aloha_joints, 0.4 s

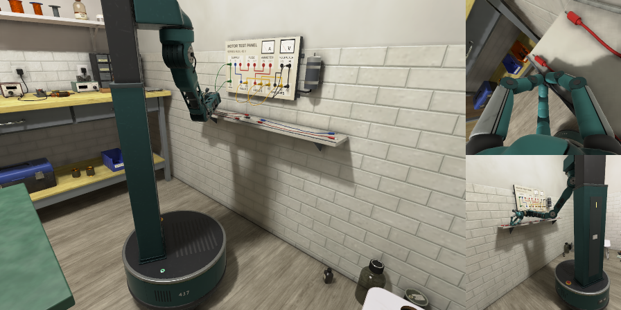R joints -58 30 75 80 -61 94, 251 601 818, -19 75 -63, 47 -49 -73, 7, tips 0 -8 150, 11 7 152, -11 7 152. Torso joints 518. Base. Camera -40 -1054 1133, 30 88 -37, 95 -32 1
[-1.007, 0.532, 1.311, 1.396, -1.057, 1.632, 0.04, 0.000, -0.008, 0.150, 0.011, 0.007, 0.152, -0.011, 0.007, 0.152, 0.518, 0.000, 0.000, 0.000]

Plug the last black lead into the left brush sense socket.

[-1.016, 0.531, 1.377, 1.337, -1.058, 1.694, 0.00, 0.000, -0.006, 0.149, 0.000, 0.002, 0.146, 0.000, 0.002, 0.146, 0.518, 0.000, 0.000, 0.000]
